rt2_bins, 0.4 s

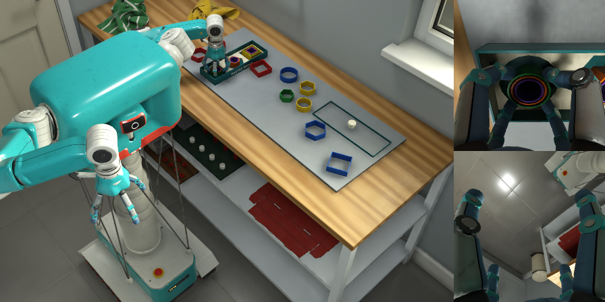R 431 -241 387, 0 0 -100, 0 100 0, 126, tips 0 -73 123, 72 0 123, 0 72 123, -72 0 123. L -108 548 42, -1 1 -100, -67 74 1, 46, tips 0 30 123, 31 0 123, 0 -30 123, -29 0 123. Base. Camera 1206 -560 1459, -50 44 -75, 67 74 -2

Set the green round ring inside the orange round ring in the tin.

0 128 128 128 128 128 128 0 128 128 128 128 128 128 128 128 128 128 128 128 128 128 127 128 128 128 144 128 135 129 137 128 130 128 120 130 119 128 130 128 128 128
